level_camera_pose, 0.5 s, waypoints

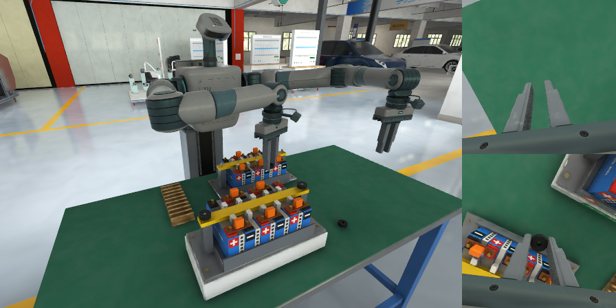R 138 388 737, 1 100 -1, -73 0 -69, 29. L 588 360 802, 0 100 0, -97 0 -25, 21. Base. Camera 538, -1 42 91, 100 2 0
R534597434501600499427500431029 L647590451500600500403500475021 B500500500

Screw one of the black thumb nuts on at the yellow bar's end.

R503589446501600500495500400000 L647590451500600500403500475022
